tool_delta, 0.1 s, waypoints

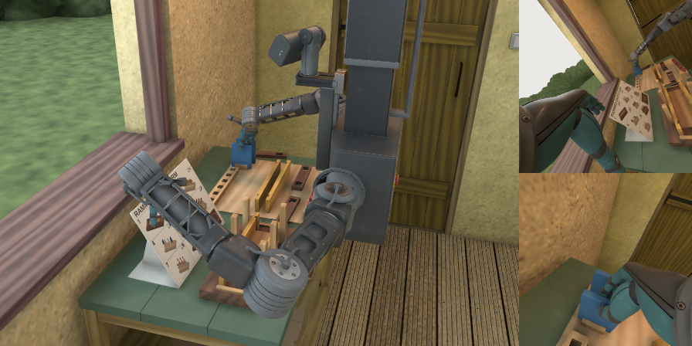R -72 983 2139, -29 95 8, 28 0 96, 7, tips 15 35 124, 23 57 125, 6 58 125, -10 40 59. L -259 671 1123, -6 97 25, 22 26 -94, 96, tips 15 12 123, 21 -106 124, 4 -106 125, -13 -107 122. Base. Camera 1104, 0 46 89, 100 0 0

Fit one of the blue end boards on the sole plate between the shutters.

R512499461499500500493t502513496i499494498m500493497r500500498 L500500500499500499500 B501500500
